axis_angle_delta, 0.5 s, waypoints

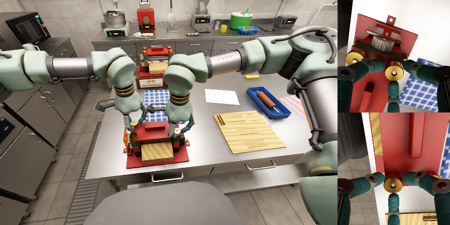R 419 -80 160, 0 0 -100, 85 -53 0, 33, tips 0 -25 147, 22 12 146, -21 12 146. L 477 86 160, 0 0 -100, 66 75 0, 34, tips 0 24 147, 22 -12 146, -21 -13 147. Base. Head -7 45. Camera 108 -10 570, 70 -9 -71, -12 -99 0

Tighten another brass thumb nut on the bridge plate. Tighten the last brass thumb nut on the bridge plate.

right position: 0.0 0.0 -0.3; rotation: 0.00 0.00 1.00 58.7; gripper: 3.4; thumb: 0.0 0.0 0.0; index: 0.0 0.0 0.0; middle: 0.1 -0.1 0.0
left position: 0.0 0.0 -0.3; rotation: 0.00 0.00 1.00 58.7; gripper: 3.3; thumb: 0.0 -0.1 0.0; index: -0.1 0.0 0.0; middle: 0.0 0.1 0.0
base: 0.0 0.0 0.0
